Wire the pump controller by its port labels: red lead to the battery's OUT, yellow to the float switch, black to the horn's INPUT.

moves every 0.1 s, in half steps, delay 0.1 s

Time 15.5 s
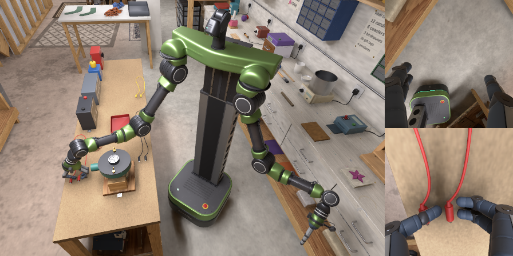C545 R354782431506600494595496530023t500480628i512520631m488520631e436731492 L666791366501600491434493425126t500575645i512426647m488426647e610741439

Ri500495500m500494500
Rt500504501i500495499m500494499
R504510504i500495499m500494499
Rt500503501i500495500m500495500
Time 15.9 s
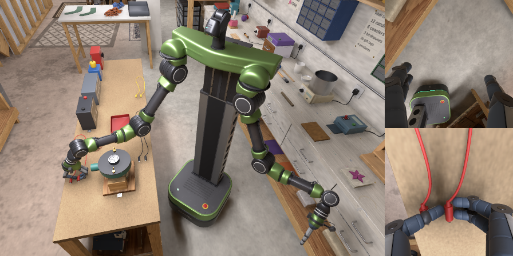C545 R353782431506600494595496530012t500485628i512514631m488513631e436731491 L665791366501600491434493425126t500575645i512426647m488426647e610741439

Rt500498501i500495500m500501500
Ri500495500m500501500
Ri500494499
Ri500495500
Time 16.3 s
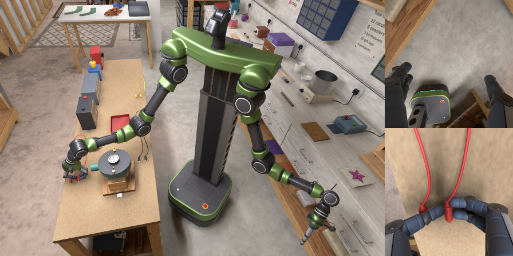C545 R354782431506600494595496530010t500484628i512510631m488513631e436731491 L665791366501600491434493425126t500575645i512426647m488426647e610741439

Rt500498502i500498500
Rt500503499i500497498m500496498
Rt500508496i500493496m500492496
Rt500512493i500490494m500489494
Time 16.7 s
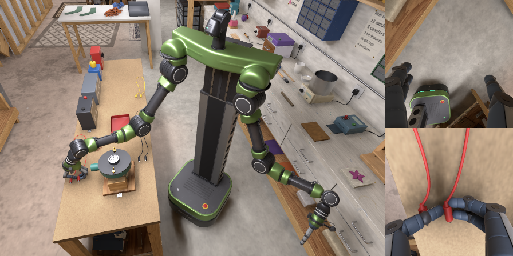C545 R354782431506600494595496530009t500484627i512508630m488512630e436731491 L665791366501600491434493425126t500575645i512426647m488426647e610741439

R501506504t500511494i500491495 L500498503
R501502504
R500496503
R500490503
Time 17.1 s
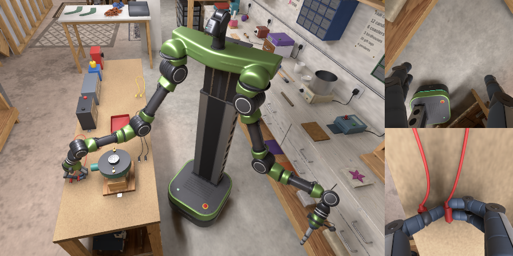C545 R354782431507600494595495530006t500486626i512507629m488511630e436731491 L666791366501600491434493425126t500575645i512426647m488426647e610741439

R500486503
R500480503
R500478503
R500472503
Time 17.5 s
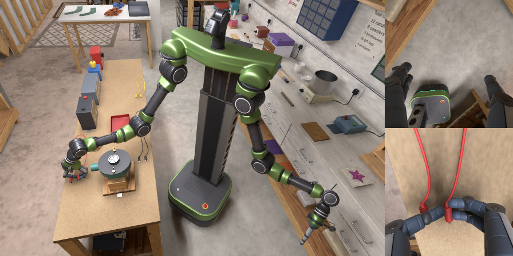C545 R354780432507600494595495529006t500486626i512507630m488511630e436731491 L665791366501600491434493425126t500575645i512426647m488426647e610741439

R500472503
R500478503
hold
hold
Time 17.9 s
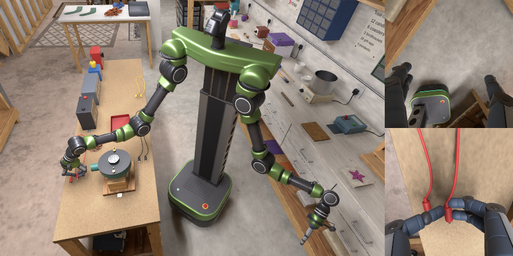C545 R354776432507600494595495529006t500486626i512507630m488511630e435731491 L665791366501600491434493425126t500575645i512426647m488426647e610741439

hold
hold
R500484503
R498466504499500501500
R497438514492504510500
